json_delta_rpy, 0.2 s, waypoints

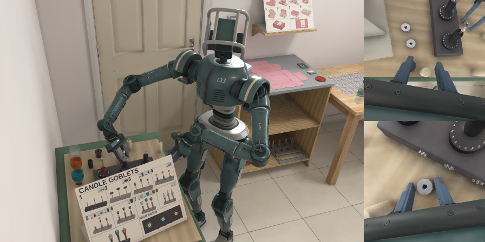R 502 -242 875, -13 48 -87, 96 26 0, 40. L 437 25 987, 46 -40 -79, -65 -76 1, 45. Base. Camera 1420 933 2115, -63 -54 -56, -67 75 3

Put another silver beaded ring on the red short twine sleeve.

{"right": {"position": {"x": -0.1, "y": 0.7, "z": 0.4}, "grip": 0.19}, "base": {"forward": 0.0, "left": 0.1, "turn_left": 0.0}}
